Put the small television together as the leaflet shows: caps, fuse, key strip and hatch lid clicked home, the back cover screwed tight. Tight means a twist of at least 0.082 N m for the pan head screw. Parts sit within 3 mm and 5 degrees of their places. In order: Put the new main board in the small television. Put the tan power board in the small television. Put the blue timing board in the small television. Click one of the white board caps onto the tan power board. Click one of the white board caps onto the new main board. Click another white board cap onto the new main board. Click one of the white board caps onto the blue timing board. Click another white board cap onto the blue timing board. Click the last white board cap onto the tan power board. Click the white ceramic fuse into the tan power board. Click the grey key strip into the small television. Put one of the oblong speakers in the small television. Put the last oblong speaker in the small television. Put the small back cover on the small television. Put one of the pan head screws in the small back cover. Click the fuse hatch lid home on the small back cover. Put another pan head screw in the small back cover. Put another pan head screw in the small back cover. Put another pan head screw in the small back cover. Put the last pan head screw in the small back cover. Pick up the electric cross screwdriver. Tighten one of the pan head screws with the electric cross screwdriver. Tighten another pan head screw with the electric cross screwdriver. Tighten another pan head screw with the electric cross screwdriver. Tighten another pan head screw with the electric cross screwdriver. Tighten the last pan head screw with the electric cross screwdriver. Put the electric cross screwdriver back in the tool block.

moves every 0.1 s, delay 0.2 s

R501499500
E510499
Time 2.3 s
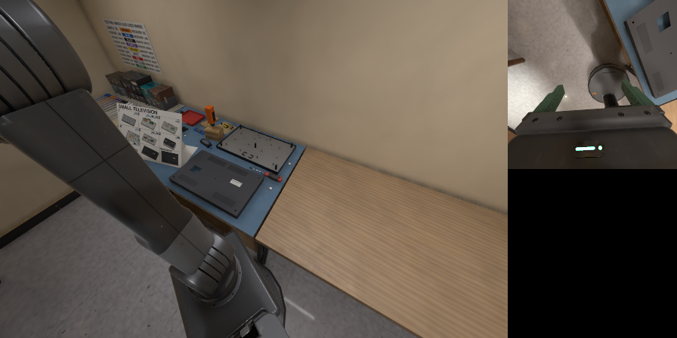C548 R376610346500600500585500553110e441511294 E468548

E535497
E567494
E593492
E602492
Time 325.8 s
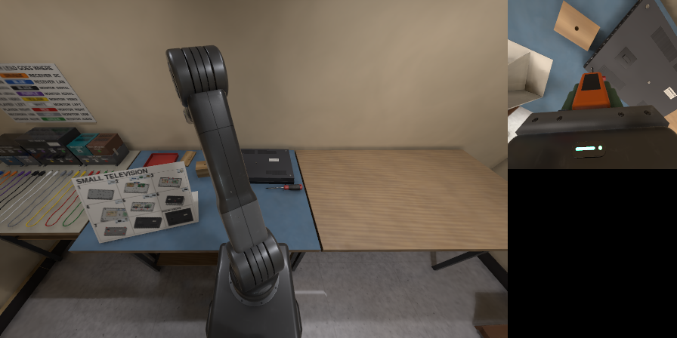C545 R453640419500600501571500570042e471527346 E500545

hold
hold
hold
hold
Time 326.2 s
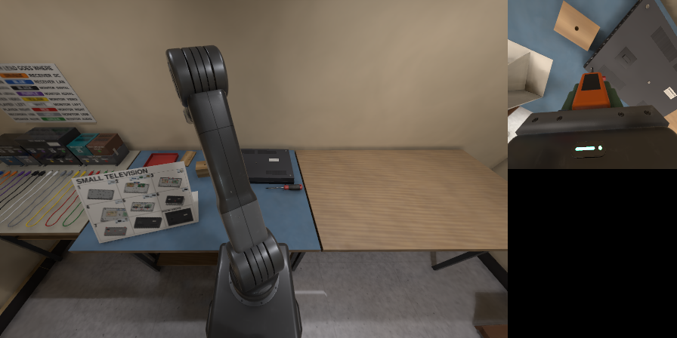C545 R453640419500600501571500570042e471527346 E500545

hold
hold
R501506498
R501503498
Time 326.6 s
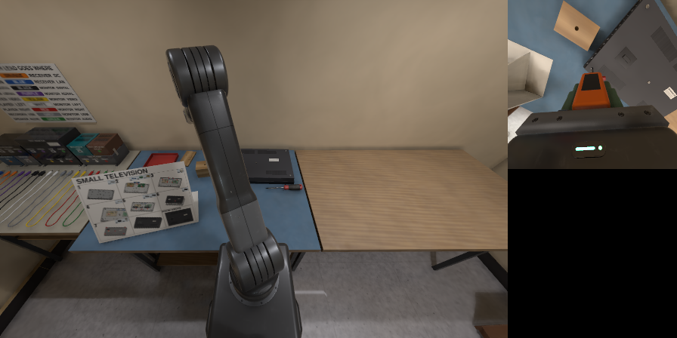C545 R453640419500600501571500570042e471527346 E500545

R501498499
R501493499
R500490499
R500491499
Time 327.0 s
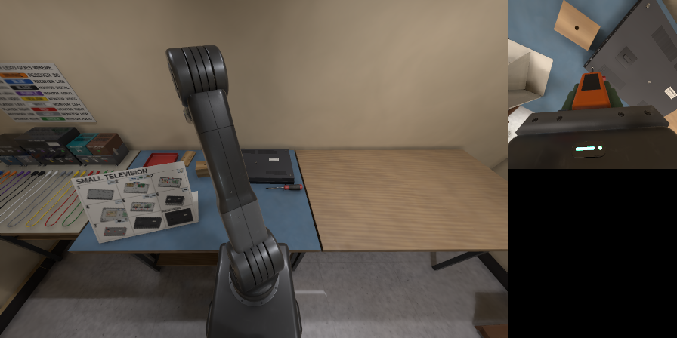C545 R454640418500600500571500570042e471527345 E500545

R500494499
hold
hold
hold
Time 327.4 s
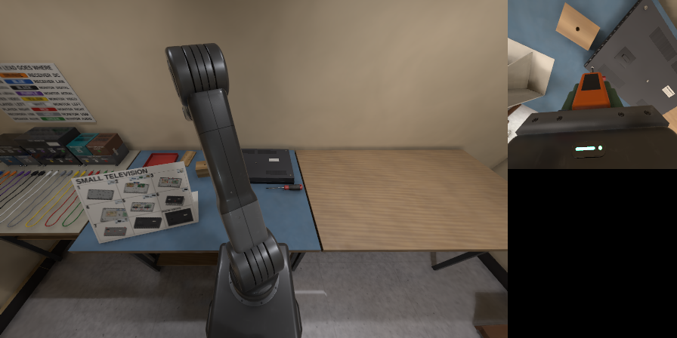C545 R453637418500600500571500570042e472526344 E500545

R502501498
R503504497
R503505497
R502504498
R501504499
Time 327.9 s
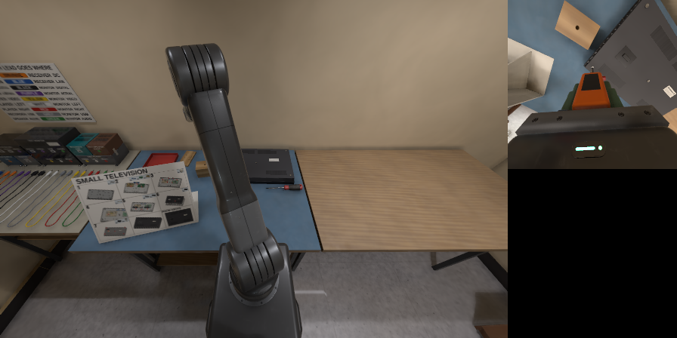C545 R454639418500600500571500570042e472527344 E500545

R501504499
R501504499
R501503499
R501505499
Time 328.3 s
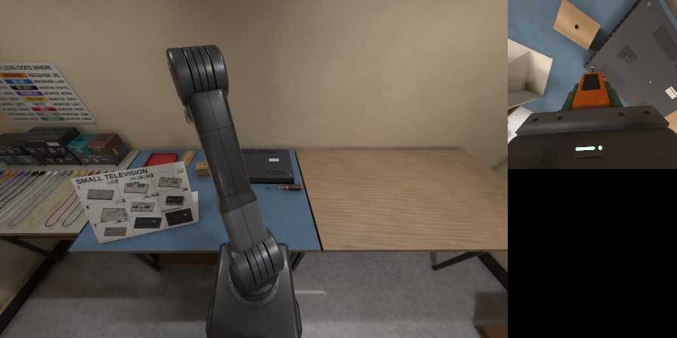C545 R454641418500600500571500570042e471527345 E500545

R501507499
hold
hold
hold
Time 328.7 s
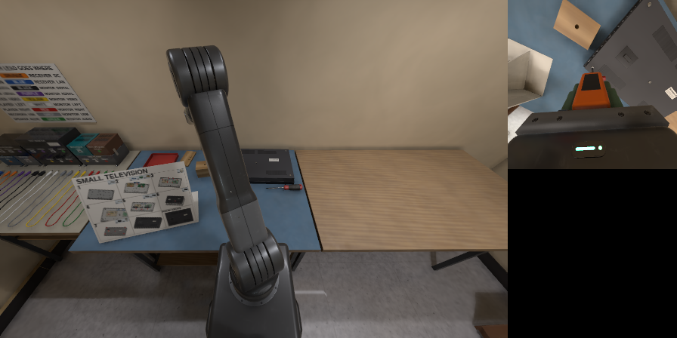C545 R454641418500600500571500571042e471528346 E500545

hold
hold
R501507499500502500500
hold
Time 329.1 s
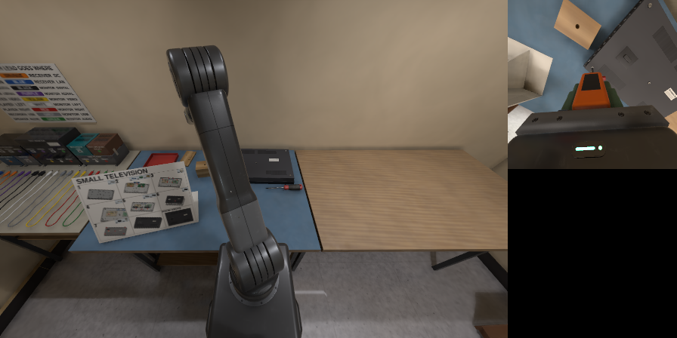C545 R454641418500600500570500571042e471528346 E500545

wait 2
R501504499500499500500
R501501499500497500500
R500499499
R501497499500499500500
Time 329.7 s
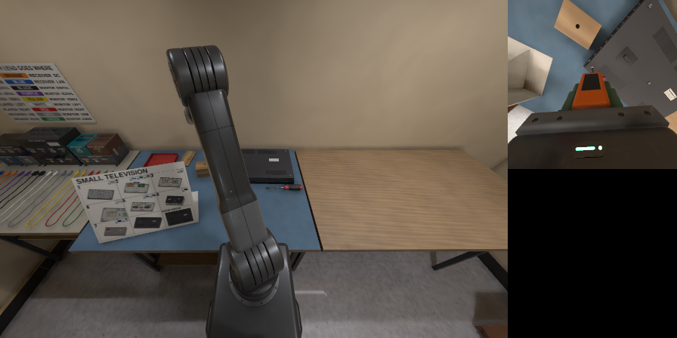C545 R454641418499600500569500573042e471527345 E500545

R501494499
R501489498
R500487498
R499486500501498500500
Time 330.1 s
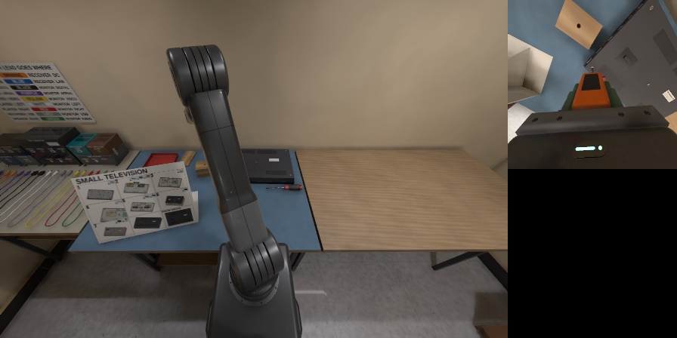C545 R454640418499600500568500574042e472527344 E500545

R494484504501493500500
R487483507500487500500
R478489512500479500500
R471496516500472500500
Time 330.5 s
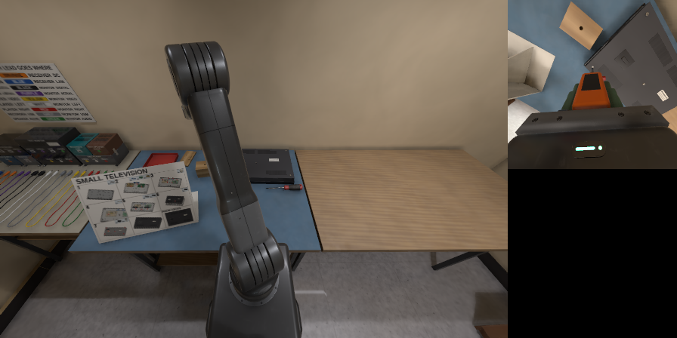C545 R453634419500600501564500577042e472526342 E500545

R468499518500469500500
R468499517500469500500
R470500516500470501500
R473502514500473501500
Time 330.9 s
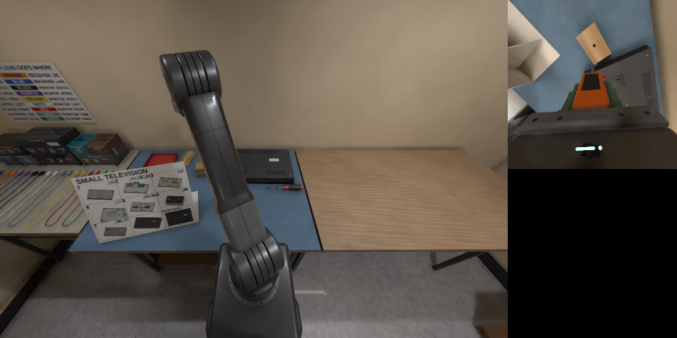C545 R439632427500600500523500597042e464533349 E500545

R482503510501480500500
R490502506501488500500
R496500502500494501500
hold
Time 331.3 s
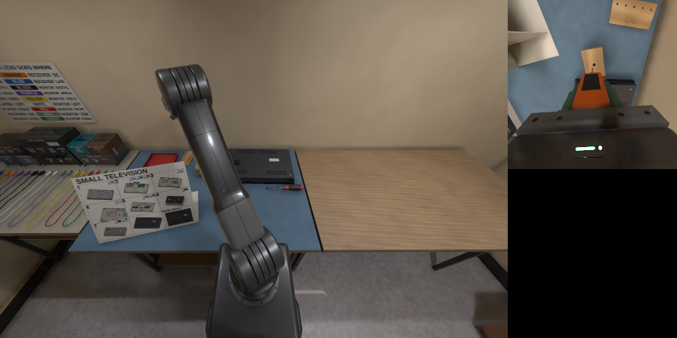C545 R429634432500600500490500599042e459538352 E500545

hold
R501498499
R501499499
R501503499501500500500
R501507499
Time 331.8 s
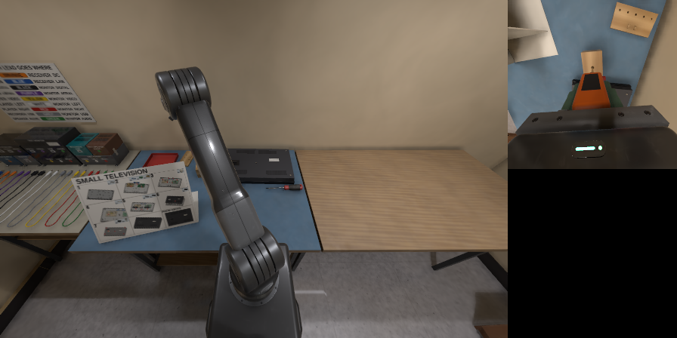C545 R428634433499600499484500599042e459539353 E500545

R501510499
R501513499
R501518499
R501523499
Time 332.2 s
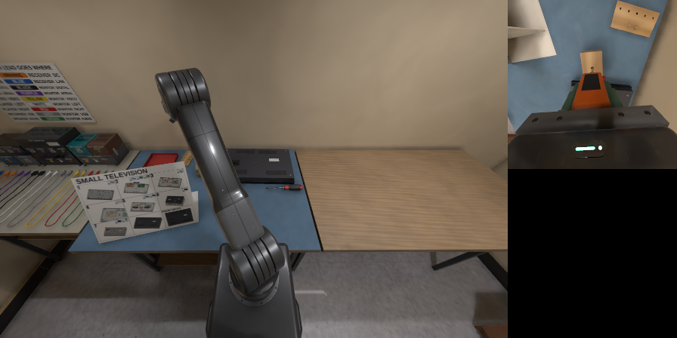C545 R428639433499600500484500599042e458540355 E500545

R501524499
R501520499
R501512499
R501507499
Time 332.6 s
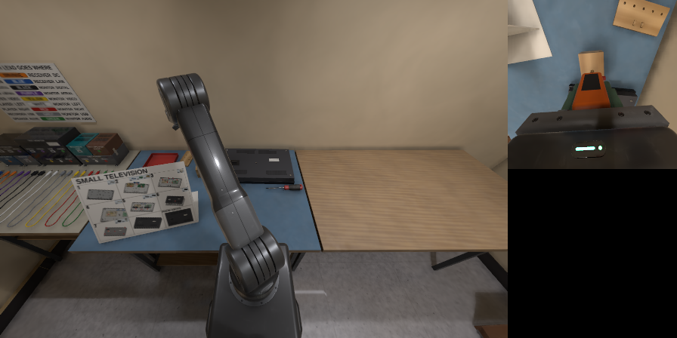C545 R428648433499600500484500599042e456543357 E500545

R501502499
hold
hold
R501500499500500500528
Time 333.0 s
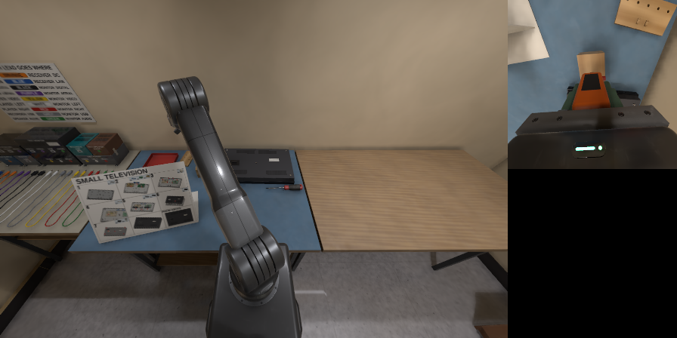C545 R428652433499600500484500599042e455545358 E500545

hold
hold
hold
hold
hold
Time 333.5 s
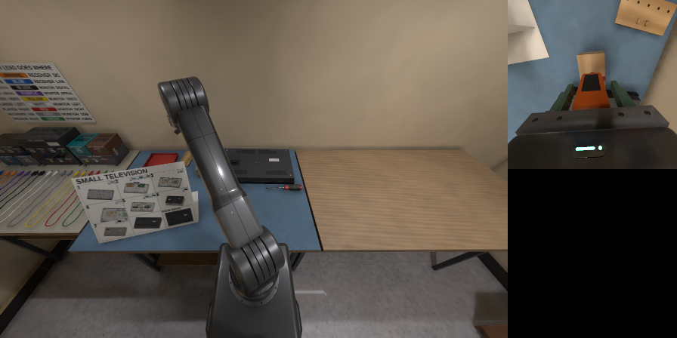C545 R428653433499600500484500599070e455545359 E500545

R501496499
R501492499
R501483499
R501474499
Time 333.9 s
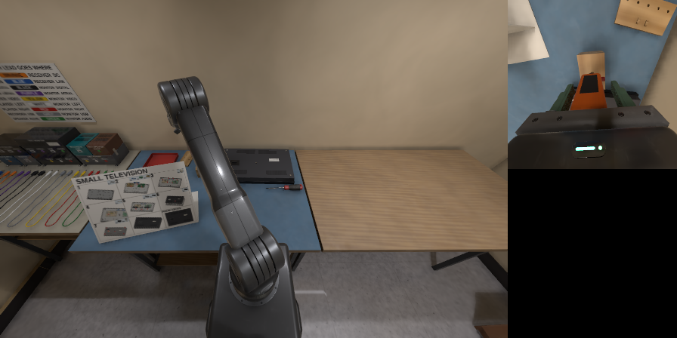C545 R428652433499600500484500599070e455545358 E500545

R501465499
R501459499
R502458496
R504460491
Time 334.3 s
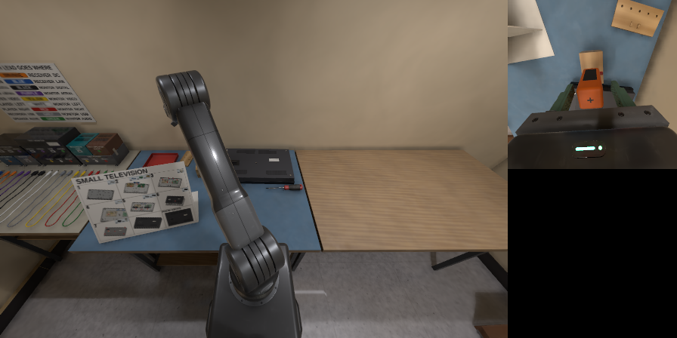C545 R428639433499600500484500599070e457541355 E500545

R509470480
R515483468
R517492464
R516495466
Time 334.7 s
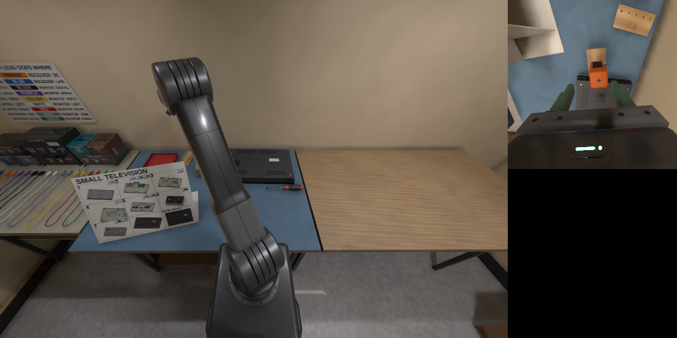C545 R431624425499600500484500599070e463530344 E500545

R513496474
R509497483
R505499490
R502499495
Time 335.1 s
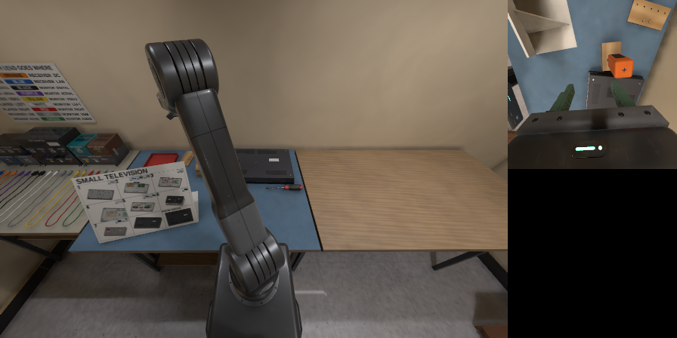C545 R436623414499600500484499599070e467524337 E500545

hold
hold
hold
hold
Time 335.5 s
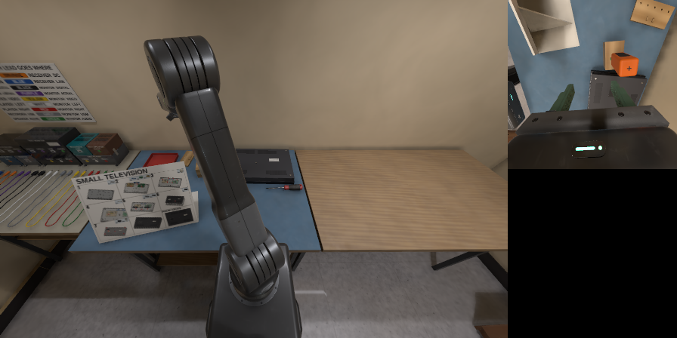C545 R437623413499600500484500599070e468523335 E500545

hold
hold
hold
hold
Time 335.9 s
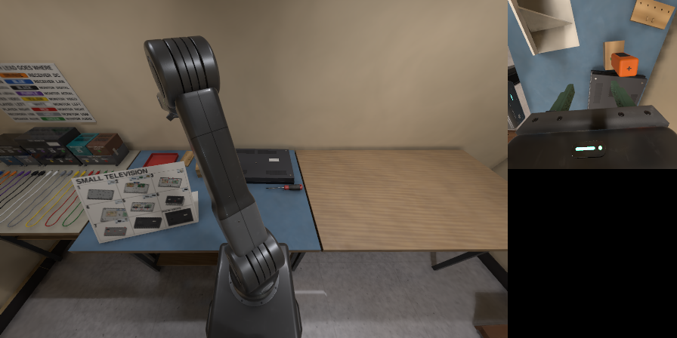C545 R437623413499600500484500599070e468523335 E500545

hold
hold
hold
hold
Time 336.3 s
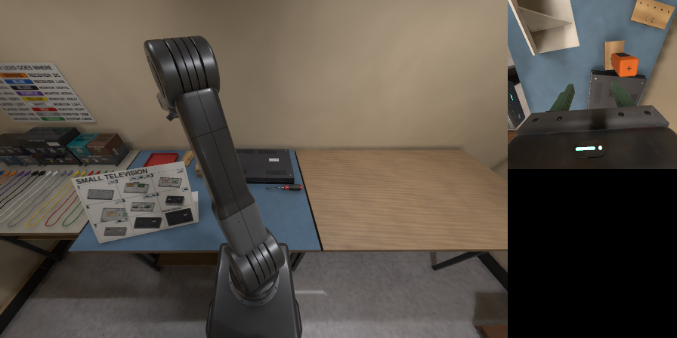C545 R437623413499600500484500599070e468523335 E500545

done
